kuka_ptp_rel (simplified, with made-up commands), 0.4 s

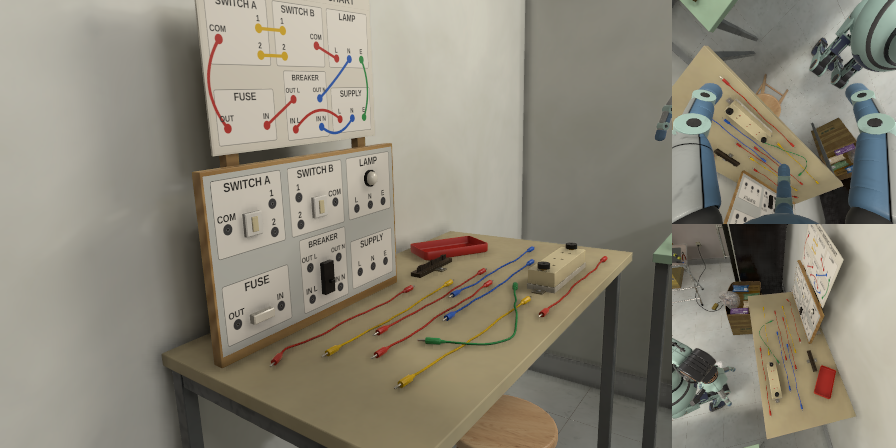R joints 62 0 78 11 96 -150, 245 -325 336, 0 0 -100, 0 100 0, 142, tips 0 -82 147, 71 41 147, -71 41 147. Torso joints 93. Base. Camera 561 946 425, 35 -91 -21, -94 -34 -6

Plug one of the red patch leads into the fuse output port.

PTP_REL {A1 0.26, A2 0.05, A3 -0.01, A4 0.10, A5 0.02, A6 -0.25}
SET_base({forward 53.9, left 36.5, turn_left -3.57})
